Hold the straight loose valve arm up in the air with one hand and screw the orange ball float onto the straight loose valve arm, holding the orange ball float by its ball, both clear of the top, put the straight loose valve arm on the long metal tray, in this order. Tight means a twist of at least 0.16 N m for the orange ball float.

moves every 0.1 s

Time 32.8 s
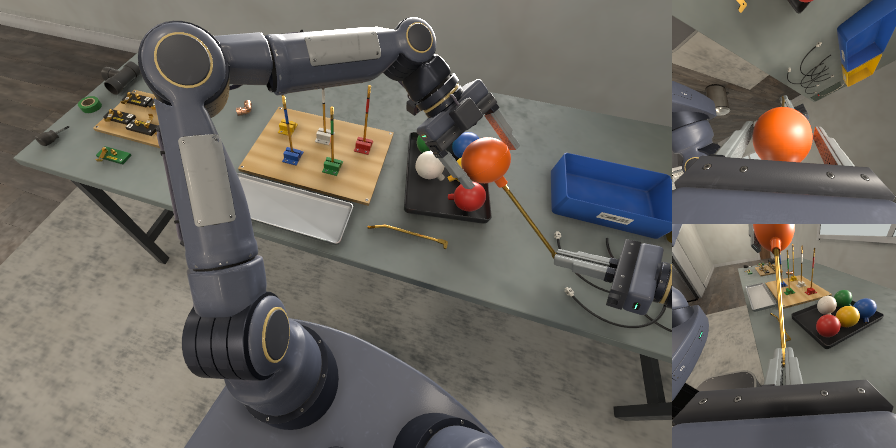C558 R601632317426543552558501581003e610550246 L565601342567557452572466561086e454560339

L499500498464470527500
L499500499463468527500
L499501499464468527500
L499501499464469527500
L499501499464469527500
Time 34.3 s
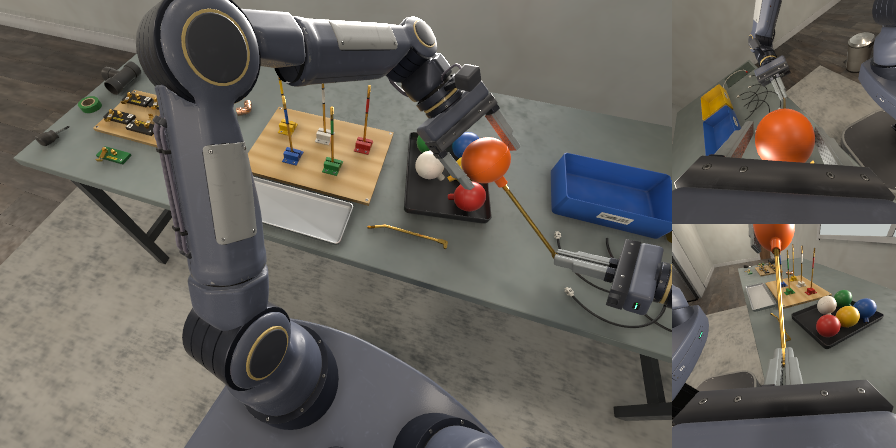C558 R601632317426543552558501581003e609550246 L565601342567557452428534439086e467544324

L499500499464469527500
L499501499464469527500
L499501499463468527500
L499500499464469526500
L499501499463468527500
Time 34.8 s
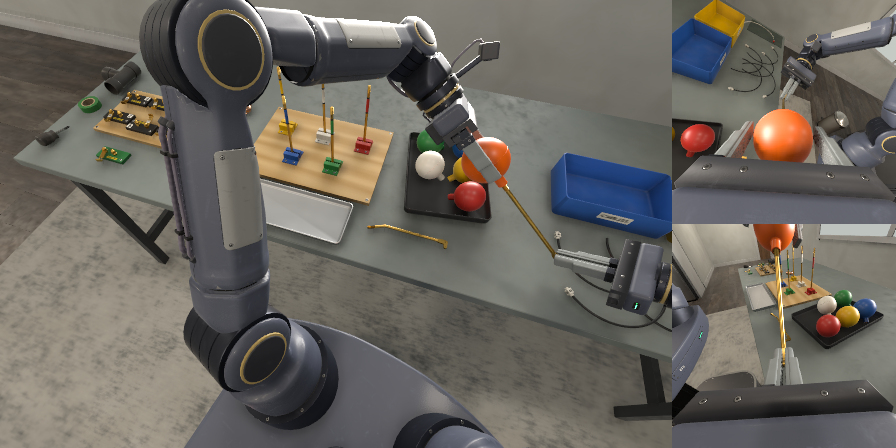C558 R601632317426543552558501581003e610550246 L565601342567557452480452415086e471542321

L499501499463468528460
L499501499464469527460
L499501500466471525460
L499501499480482515500
L499500499494494505460
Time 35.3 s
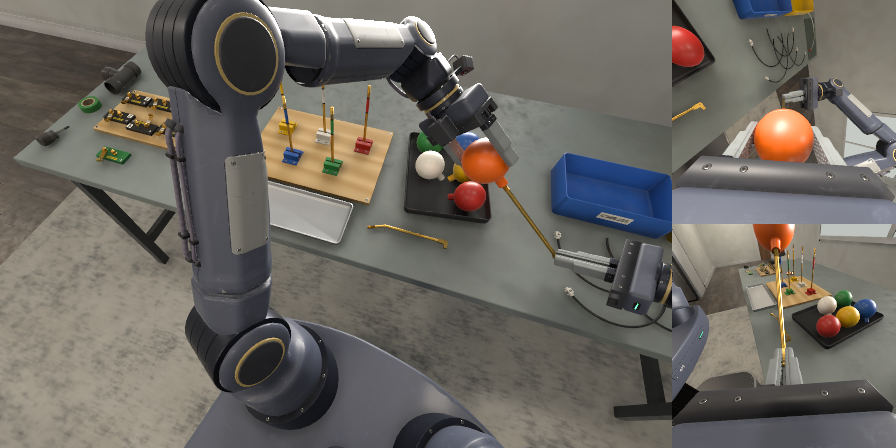C558 R601632317426542552558500582003e610550246 L565601342567557452538419455073e474541318

L499500499499499501490
L499501500500500500490
L499501499500500500490
hold
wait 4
L499501499515514488500
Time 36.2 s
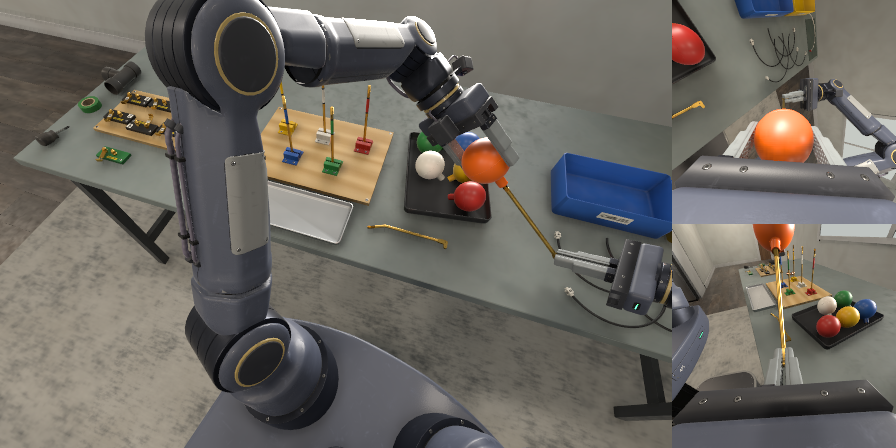C558 R601632317426542552558500582003e610550246 L565601342567557452538419456073e474540318

L499501499531527477500
L499501499536531473500
L499501499537532473500
L499500499536531473500
L499501500536531473500
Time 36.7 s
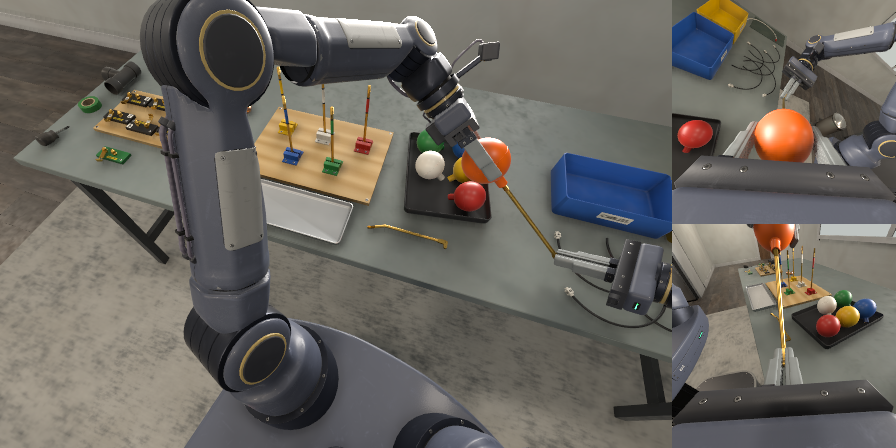C558 R601632317426543552558500582003e609550246 L565601342567557452468464412073e471542321

L499501500536531473500
L499501500536531473500
L500500499536531473500
L500500499536531473500
L499500499536531472500
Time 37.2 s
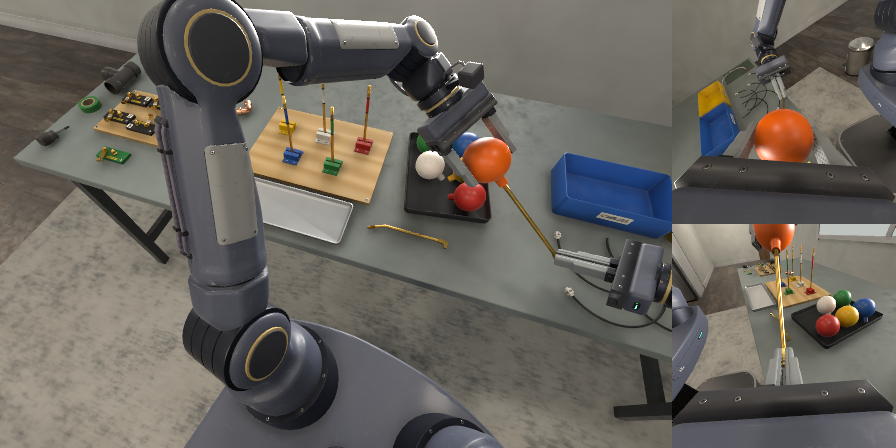C558 R601632317426543553558501581003e609550246 L565601342566558452425545451073e467544324

L499501499536531473500
L499500499536531473500
L500500500536531473500
L500501500536531472500e491508511
L499501499535531472500
